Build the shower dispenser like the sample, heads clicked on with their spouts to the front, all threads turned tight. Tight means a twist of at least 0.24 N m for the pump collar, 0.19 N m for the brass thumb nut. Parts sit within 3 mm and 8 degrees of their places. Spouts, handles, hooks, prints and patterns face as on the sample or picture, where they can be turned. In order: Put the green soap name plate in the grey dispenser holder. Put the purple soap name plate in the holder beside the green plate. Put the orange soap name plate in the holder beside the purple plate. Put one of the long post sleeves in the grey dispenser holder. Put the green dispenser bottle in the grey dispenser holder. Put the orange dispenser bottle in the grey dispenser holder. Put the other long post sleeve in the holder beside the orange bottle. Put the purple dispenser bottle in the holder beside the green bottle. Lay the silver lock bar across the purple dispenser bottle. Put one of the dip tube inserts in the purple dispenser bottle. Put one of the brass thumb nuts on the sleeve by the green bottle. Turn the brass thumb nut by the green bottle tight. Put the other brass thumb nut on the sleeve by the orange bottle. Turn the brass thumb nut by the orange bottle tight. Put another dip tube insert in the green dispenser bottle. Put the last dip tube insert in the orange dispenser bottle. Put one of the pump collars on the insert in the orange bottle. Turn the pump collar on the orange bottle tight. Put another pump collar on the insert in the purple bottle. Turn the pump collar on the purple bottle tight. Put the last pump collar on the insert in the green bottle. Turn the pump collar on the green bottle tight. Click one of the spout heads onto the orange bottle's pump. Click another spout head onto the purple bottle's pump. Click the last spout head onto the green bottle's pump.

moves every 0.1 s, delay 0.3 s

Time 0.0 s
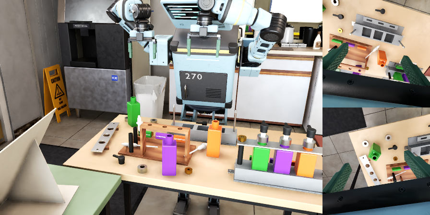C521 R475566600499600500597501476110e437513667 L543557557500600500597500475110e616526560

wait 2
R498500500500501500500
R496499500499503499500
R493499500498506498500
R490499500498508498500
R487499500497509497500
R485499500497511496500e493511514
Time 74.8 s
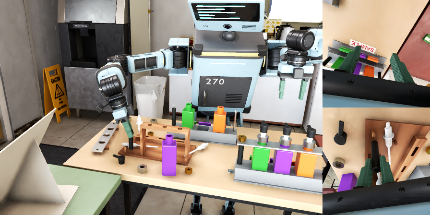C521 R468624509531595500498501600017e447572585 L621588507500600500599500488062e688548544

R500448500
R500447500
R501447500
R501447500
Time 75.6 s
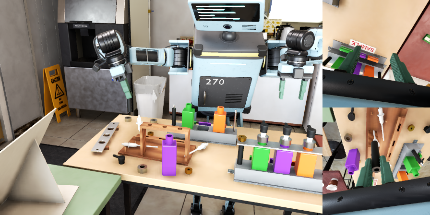C521 R468580509531595500497501600017e451555580 L621588507500600500599500488062e688549544

R537494509e498495505
R546503511e496502506
R550507512e497504504
R551508512500501499500e499502501
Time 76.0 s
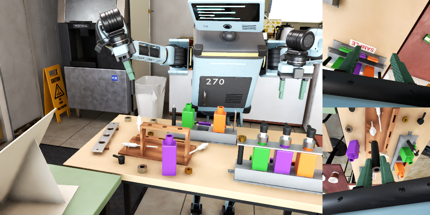C521 R476568511531595500497501600017e453549580 L621588507500600500599500488062e688548544

R552509512
R552508512
R552508512
R552508512e509497489
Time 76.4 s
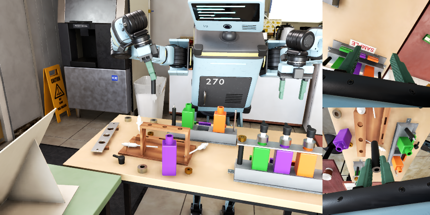C521 R497571516530595500499501600017e453550580 L621588507500600500599500488062e688549544

R552508512e511494488
R551508512e514499483
R551508512e516501481
R551509512500501500500e521497479
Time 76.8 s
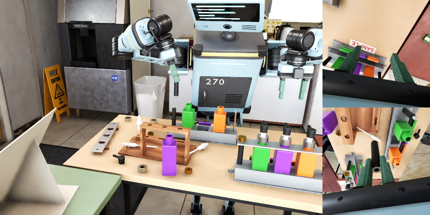C521 R519574521531595500499501600017e457549575 L621588507500600500599500488062e688548544

R551508512e522495480
R551507513e524494480
R551508513e528494479
R550509512e530493480
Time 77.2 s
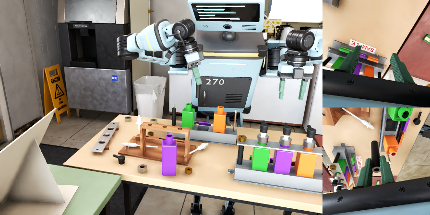C521 R541578526530595499499501600017e465548566 L621588507500600500599500488062e688549544

R550509512e534493480
R546511511e532496482
R540515509e529498485
R527519506e519504489
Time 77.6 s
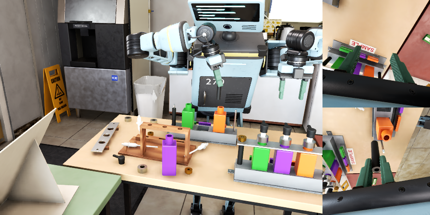C521 R563582531530595499500501600017e478545557 L621588507500600500599500488062e688548544

R514521503
R505518502
R501512501
R500505500
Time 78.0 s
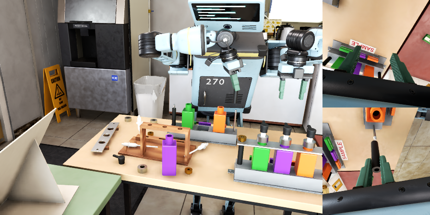C521 R578589535530595499500501600017e487546552 L621588507500600500599500488062e688548544

hold
hold
R499503499500501500500
R499507499500501501500
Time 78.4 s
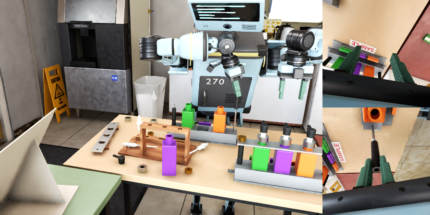C521 R579593535530595499500501600017e487548552 L621588507500600500599500488062e688548544

R500510499
R501511500
R500511500
R500509500
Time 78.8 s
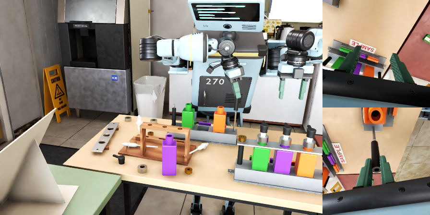C521 R579596535530596499500501600017e488549551 L621588507500600500599500488062e688548544

R500507500
R500509500
hold
hold
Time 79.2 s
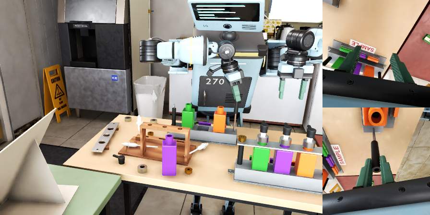C521 R579598535530595499500501600017e487550551 L621588508500600500599500488062e688548544

R500504499
R500500500
L500500499
R500499501
R500500501
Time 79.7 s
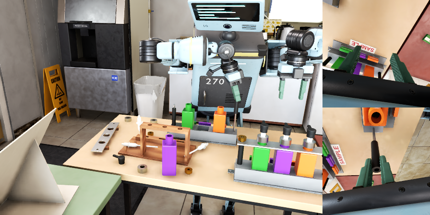C521 R579598535530595499500501600017e487551551 L621588507500600500599500488062e688548544

R500501500
R500504500e499498501
R500506500
R500504500
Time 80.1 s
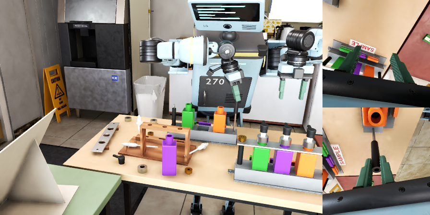C521 R579598535529596499500501600017e487551551 L621588507500600500599500488062e688548544

hold
hold
R500506500
R500512500
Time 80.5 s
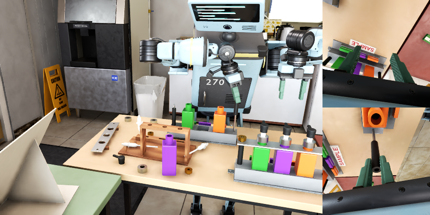C521 R579600535530596499500501600017e487550551 L621588507500600500599500488062e688549544

R500519500
R500524500
R500527500
R500526500
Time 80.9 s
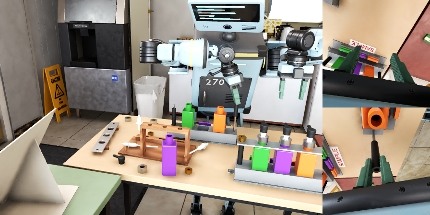C521 R579603535529596499500501600017e487553550 L621588507500600500599500488062e688549544

R500524500e501511498
R500521500e499508499
R500515500e501506499
R500510500e501506499
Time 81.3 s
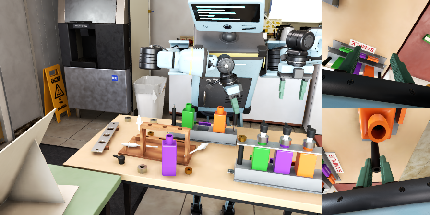C521 R579615535529596499500501600017e487559549 L621588507500600500599500488062e688549544

R500505499e499502500
hold
hold
hold
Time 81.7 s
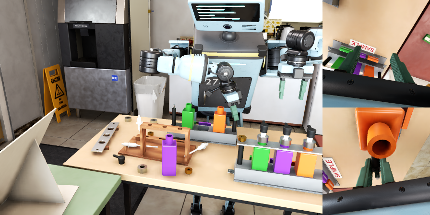C521 R579620535530596499500501600017e487561549 L621588507500600500599500488062e688549544

R500502500500500500513
hold
hold
hold
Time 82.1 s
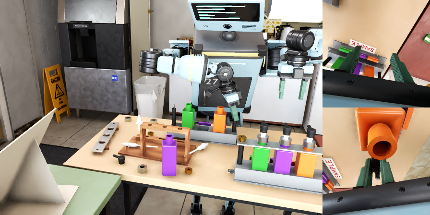C521 R579620535530595499500501600017e487561549 L621588507500600500599500488062e688548544

hold
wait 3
R499495500500500500540
R497489500500501500540
R493480500500501500534
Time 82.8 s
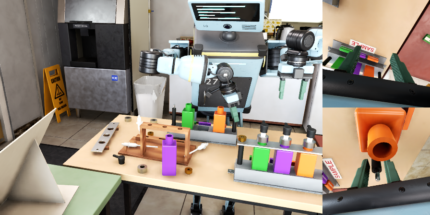C521 R579621535530595499500501600030e487561549 L621588507500600500599500488062e688548544

R491473500500500500500
R491470499
R490472496500500501500
R483477486500500503500e493486507 Le500500500
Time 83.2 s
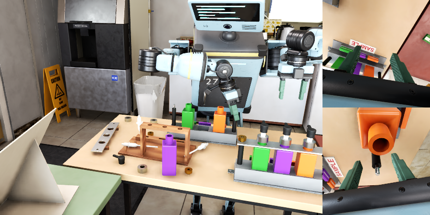C521 R577614535530595499501501600074e485557551 L621588507500600500599500488062e688548544

R473482476500500504500
R465488470500500504500
R462493467500499505500
R460497465500500505500
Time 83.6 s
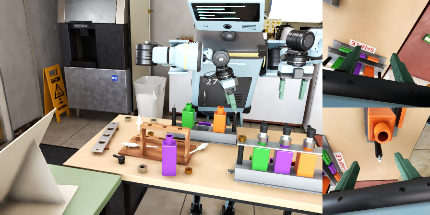C521 R571603531527596499501501600074e481552554 L621588507500600500599500488062e688548544

R460498464500500505500e492499505
R459499464500500505500e494499504
R460499464500500505500e497500502
R459500465500500506500
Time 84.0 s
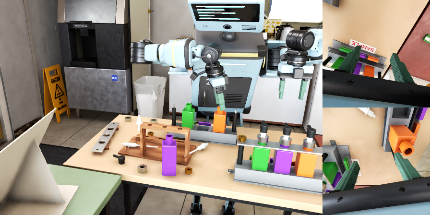C521 R554600517521598499501501600074e476553556 L621588507500600500599500488062e688548544

R460498464499500506500
R460499465500500505500
R460498465500500505500
R461499464499500505500e512497494
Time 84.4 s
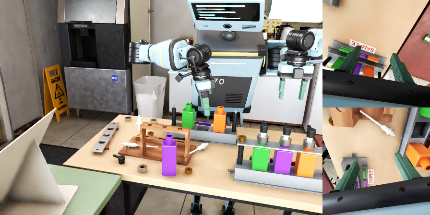C521 R536599501514599500500500600074e476553556 L621588507500600500599500488062e688548544

R461501465499500505500
R463503467499500505500
R468508471500500505500
R476512478500500504500
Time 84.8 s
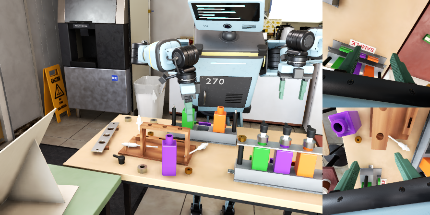C521 R519599486507600500500500600074e481553553 L621588507500600500599500488062e688548544

R485516485499500503500
R493514492
R498510497
R500505499500500501500
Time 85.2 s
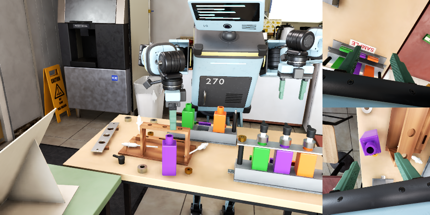C521 R506602475502600501500499600074e488556549 L621588507500600500599500488062e688548544

hold
R501500500
hold
hold
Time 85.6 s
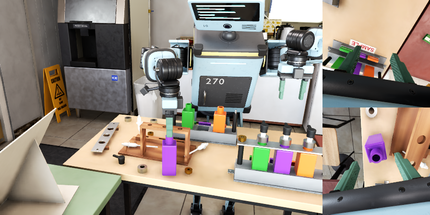C521 R505606474500600500500500600074e489558549 L621588507500600500599500488062e688548544

R500504500
R501509500
R501516500500501500500
R500522499
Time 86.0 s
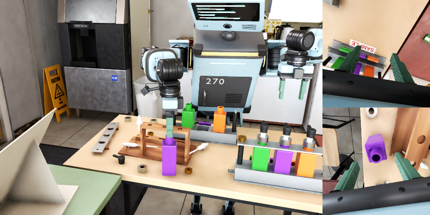C521 R505606474500600500500500600074e489558549 L621588507500600500599500488062e688548544

R500525500
R500524500e499509498
R500520500e500506498
R500515500
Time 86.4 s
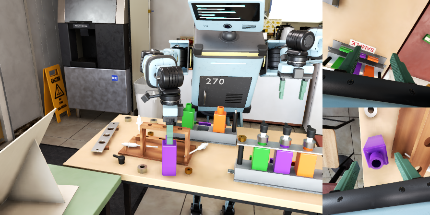C521 R505615474500600500501500600074e488563549 L621588507500600500599500488062e688548544

R500511500
R500508500
R500504500
hold
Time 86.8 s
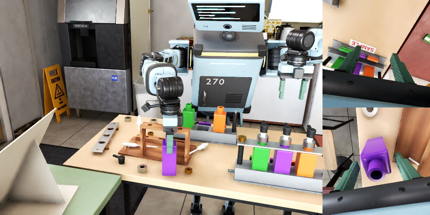C521 R505622474500600500501500600074e488565548 L621588507500600500599500488062e688548544

hold
hold
R500500500500500500473
hold
hold
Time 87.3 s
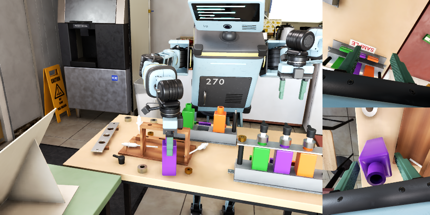C521 R505623474500600500501500600074e488566548 L621588507500600500599500488062e688548544

hold
hold
hold
hold
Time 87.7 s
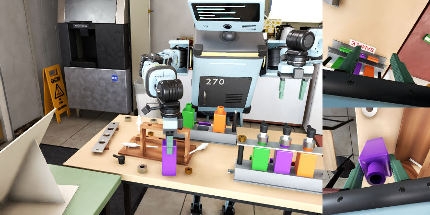C521 R505623474500600500501500600050e488566548 L621588507500600500599500488062e688548544

hold
R499494500
R499487500
R500474500
R501464500
R501453500
R500448500
R500447500500501500500e514473500
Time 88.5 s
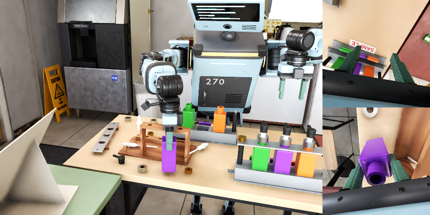C521 R505615474500600500501500600050e488561549 L621588507500600500599500488062e688548544

R502451503e513473500
R506461511500502501500
R511473520500502500500
R516487529500503500500
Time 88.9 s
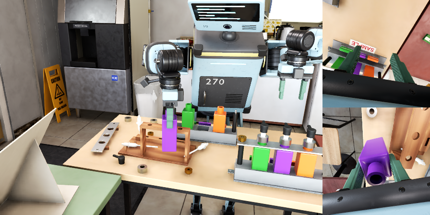C521 R505594474500600500502500600050e493550549 L621589507500600500599500488062e688549544

R519496535501503500500
R523501541501504499500
R526501545500505499500e474495516
R527501547500505500500e479492516
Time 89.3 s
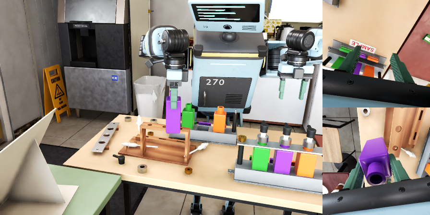C521 R511584484499600499505501600050e483546555 L621588507500600500599500488062e688549544

R528501548501504499500
R528502548501504499500
R528501548501505499500
R528501548501505500500e495491508
